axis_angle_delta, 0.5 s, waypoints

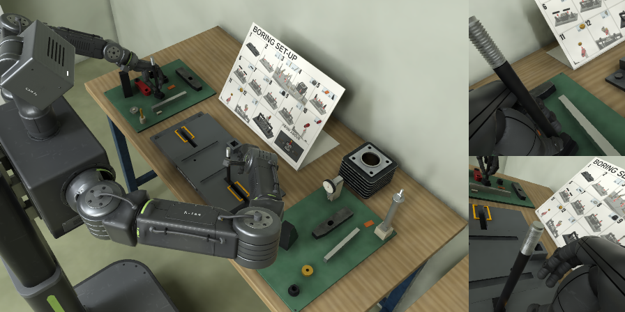R 494 -118 103, -14 28 -95, 70 70 10, 27, tips 12 19 104, 20 59 105, 5 59 105, -9 33 55, -18 33 50. L 506 372 57, 6 -35 -94, -99 11 -10, 4, tips 13 -30 104, 21 -46 105, 6 -48 105, -8 -33 52, -17 -33 46. Base. Camera -51 -797 1162, 40 52 -76, 79 -61 0

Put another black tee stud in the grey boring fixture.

right position: 0.0 0.0 0.0; gripper: 2.7; thumb: 0.0 0.0 0.0; index: 0.0 0.0 0.0; middle: 0.0 0.0 0.0; ring: 0.0 0.0 0.0; little: 0.0 -0.1 0.0
left position: 0.0 0.1 2.4; rotation: -0.44 -0.89 0.16 0.1; gripper: 0.0; thumb: 0.1 -1.2 -0.4; index: -0.2 0.6 -0.2; middle: -0.1 0.4 -0.3; ring: 0.0 -0.1 -0.4; little: 0.0 -0.1 -0.3
base: 0.0 0.0 0.0
